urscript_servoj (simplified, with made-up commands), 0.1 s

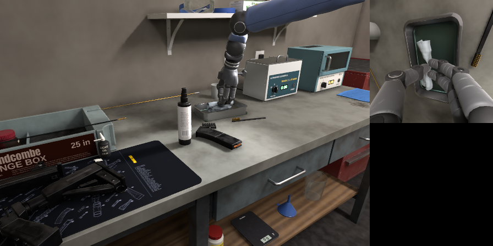R joints 98 43 -121 57 -60 5 -33, 1009 -632 66, 25 -16 -95, -74 61 -30, 0, tips 0 -16 176, 15 2 176, -15 1 178. Torso joints 779. Camera 539 365 419, 52 -76 -39, -83 -56 -1
servoj([1.7142, 0.7491, -2.1062, 0.9943, -1.0482, 0.0865, -0.5773])
rq_move(255)
set_thumb([0.000, -0.016, 0.176])
set_index([0.015, 0.002, 0.176])
set_middle([-0.015, 0.001, 0.178])
set_torso([0.779])

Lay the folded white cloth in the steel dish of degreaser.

servoj([1.7000, 0.7422, -2.1031, 0.9808, -1.0605, 0.1122, -0.5816])
set_thumb([0.000, -0.014, 0.175])
set_index([0.015, 0.001, 0.175])
set_middle([-0.015, -0.001, 0.177])
